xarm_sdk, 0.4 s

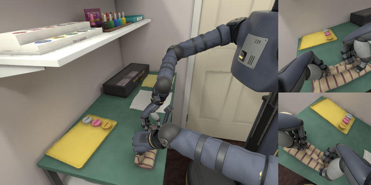R 514 105 517, -29 25 -92, 93 -16 -33, 26, tips 15 26 124, 21 67 125, 4 67 125, -13 68 122, -28 69 109. L 549 194 521, -9 -39 -91, -97 24 0, 0, tips 14 -39 126, 21 -51 126, 4 -50 126, -13 -47 121, -27 -49 110. Base. Camera 524 623 1021, 8 -86 -50, -100 -6 -6
right.set_servo_cartesian([513.9, 104.7, 517.5, -160.2, -11.0, 76.2])
right.set_gripper_position(228)
right.move_thumb(15.3, 26.5, 124.0)
right.move_index(21.3, 67.3, 125.0)
right.move_middle(3.9, 67.2, 125.2)
right.move_ring(-12.8, 68.0, 121.8)
right.move_little(-27.8, 69.4, 109.0)
left.set_servo_cartesian([548.6, 193.5, 520.9, -179.8, -23.9, -103.8])
left.set_gripper_position(0)
left.move_thumb(14.4, -39.4, 126.2)
left.move_index(21.0, -50.9, 125.7)
left.move_middle(3.8, -49.8, 126.4)
left.move_ring(-12.6, -47.1, 121.2)
left.move_little(-27.2, -49.5, 109.5)
base.move(0.0, 0.0, 0.0)

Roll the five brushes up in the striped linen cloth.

right.set_servo_cartesian([514.1, 105.6, 515.9, -162.6, -11.3, 76.2])
right.set_gripper_position(155)
right.move_thumb(15.3, 30.5, 124.0)
right.move_index(21.3, 63.3, 124.9)
right.move_middle(3.9, 62.2, 125.2)
right.move_ring(-12.8, 62.0, 121.8)
right.move_little(-27.8, 64.4, 109.0)
left.set_servo_cartesian([548.7, 193.5, 520.8, -179.9, -23.9, -103.8])
left.move_thumb(17.6, -67.7, 115.4)
left.move_index(19.5, -35.9, 119.8)
left.move_middle(4.6, -41.7, 122.2)
left.move_ring(-12.6, -47.4, 121.6)
left.move_little(-27.5, -50.3, 109.5)
